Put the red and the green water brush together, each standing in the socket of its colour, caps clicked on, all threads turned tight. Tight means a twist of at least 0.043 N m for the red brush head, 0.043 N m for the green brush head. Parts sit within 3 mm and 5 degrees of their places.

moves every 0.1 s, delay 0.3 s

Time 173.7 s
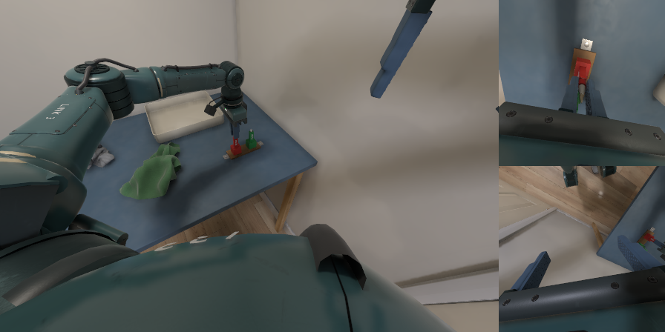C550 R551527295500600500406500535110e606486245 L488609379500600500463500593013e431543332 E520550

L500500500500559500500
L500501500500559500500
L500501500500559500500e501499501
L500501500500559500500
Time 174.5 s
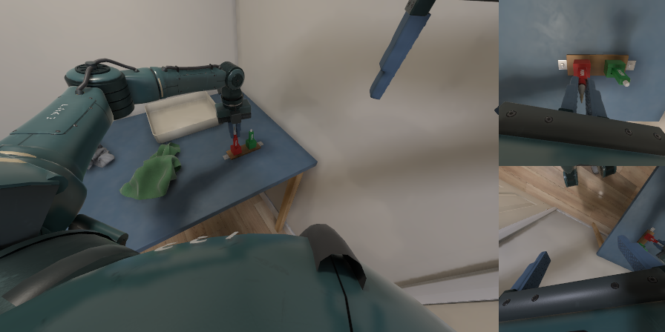C550 R551527295500600500406500535110e606486245 L488610379500600500599500517013e431543332 E520550

hold
hold
L500500500500500500500
hold
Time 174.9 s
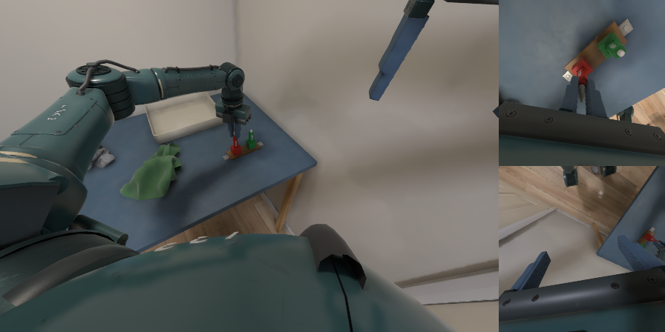C550 R551528295500600500406500535110e606486246 L488610379500600500590500456013e431543332 E520550

L500500500500500500510
L500500500500500500508
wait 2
L500500500500496500500
L500500500500477500500
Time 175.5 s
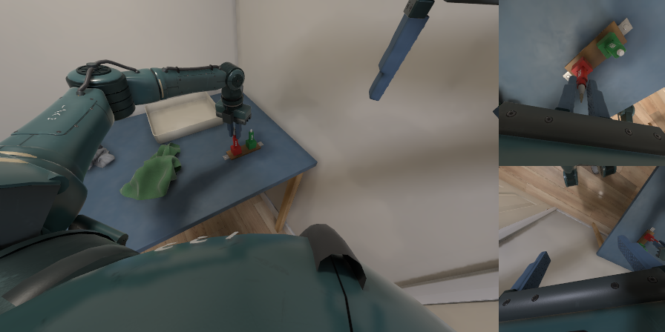C550 R551528295500600500406500535110e606486245 L488610379500600500589500455019e431543332 E520550

L500500500500457500500
L500501500500448500500e500498500
L500501500501446500500
L500499500501445500500
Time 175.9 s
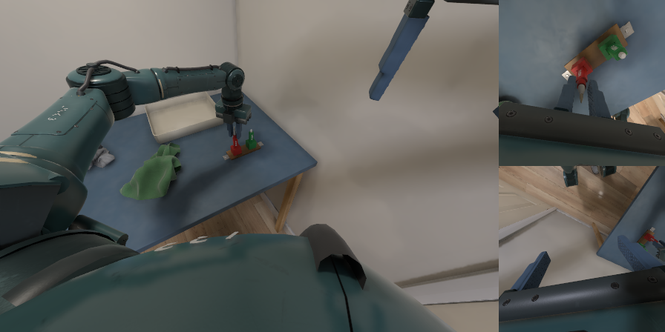C550 R551528295500600500406500535110e606486245 L488610379500600500595500468021e431544332 E520550

L500500500500446500500
L500500500500446500500e500498500
L500500500500446500500
L500499500500445500500
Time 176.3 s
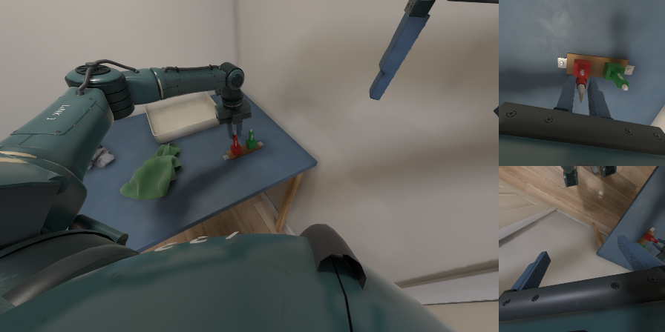C550 R551527295500600500406500535110e606486245 L488610379500600500593500537021e431543332 E520550

L500500500500445500500e502499501
L500500500500446500500
L500500500500447500500
L500501500500446500500e500499500
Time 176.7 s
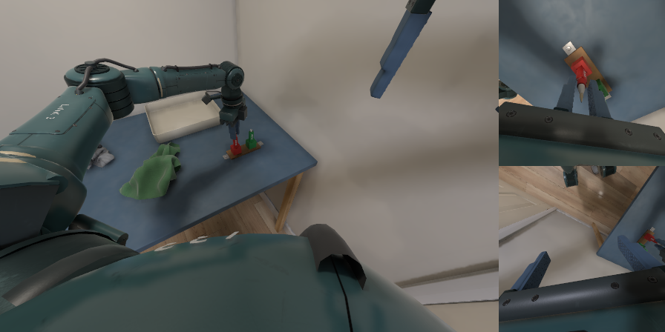C550 R551527295500600500406500535110e606486245 L488610379500600500526500597021e431543332 E520550

L500500500500445500500
L500499500500446500500
L500500500500446501500
L500500500500445501500e501498500
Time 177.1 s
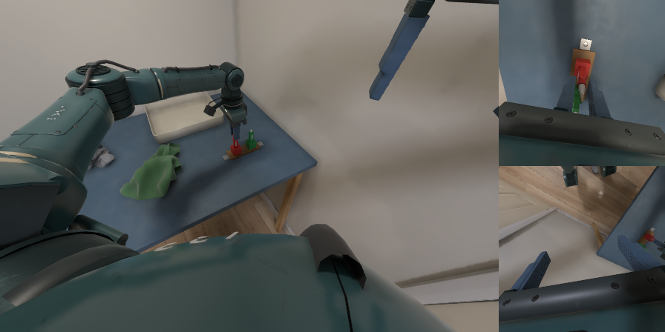C550 R551527295500600500406500535110e606486245 L488610379500600500447500585021e431543332 E520550

L500500500501446500500
L500500500501446500500
L500500500500446500500e499499499
L500500500500446500500
